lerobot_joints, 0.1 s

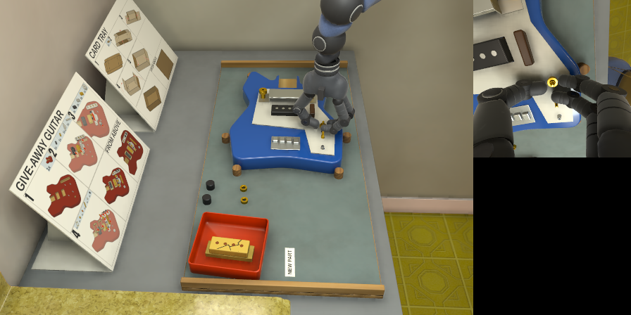R joints 122 46 -123 116 -73 16 -23, 686 -288 60, -1 0 -100, -100 1 1, 11, tips 0 -20 159, 15 19 161, -15 9 157. Torso joints 547. Base. Camera 490 762 911, 29 -68 -67, -93 -35 -5
{"j1.pos": 121.7, "j2.pos": 45.9, "j3.pos": -122.9, "j4.pos": 115.9, "j5.pos": -72.7, "j6.pos": 15.6, "j7.pos": -23.5, "grip.pos": 7, "thumb_x.pos": 0.0, "thumb_y.pos": -19.7, "thumb_z.pos": 159.0, "index_x.pos": 15.2, "index_y.pos": 18.9, "index_z.pos": 161.0, "middle_x.pos": -15.2, "middle_y.pos": 9.3, "middle_z.pos": 157.5, "t1.pos": 547.1, "forward.pos": 0.0, "left.pos": 0.0, "turn_left.pos": 0.0}

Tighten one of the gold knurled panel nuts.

{"j1.pos": 122.7, "j2.pos": 45.7, "j3.pos": -124.4, "j4.pos": 116.4, "j5.pos": -71.8, "j6.pos": 15.8, "j7.pos": -46.7, "grip.pos": 11, "thumb_x.pos": 0.0, "thumb_y.pos": -21.8, "thumb_z.pos": 159.0, "index_x.pos": 15.2, "index_y.pos": 18.9, "index_z.pos": 160.0, "middle_x.pos": -15.2, "middle_y.pos": 17.7, "middle_z.pos": 159.5, "t1.pos": 548.2, "forward.pos": 0.0, "left.pos": 0.0, "turn_left.pos": 0.0}
